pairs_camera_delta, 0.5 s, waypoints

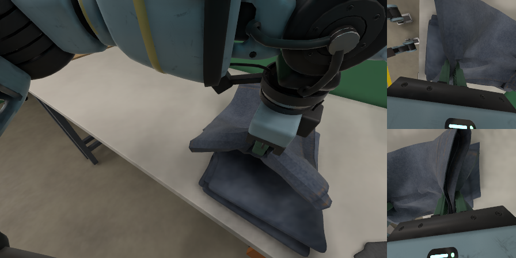R 235 -111 439, -10 80 59, 52 -46 72, 17. L 127 30 296, 9 59 81, 53 -71 46, 10. Base. Head 10 45. Camera 1224, 0 -71 -71

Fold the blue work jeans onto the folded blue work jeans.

R: position x=+0 y=+0 z=+0 rotation rx=+0.1 ry=-0.2 rz=-0.2 grip=-6 | L: position x=-1 y=-1 z=-1 rotation rx=-0.2 ry=-0.2 rz=-0.1 grip=-4 | base forward=-11 left=-39 turn_left=+1.4 | head pan=-0.9 tilt=+0.7
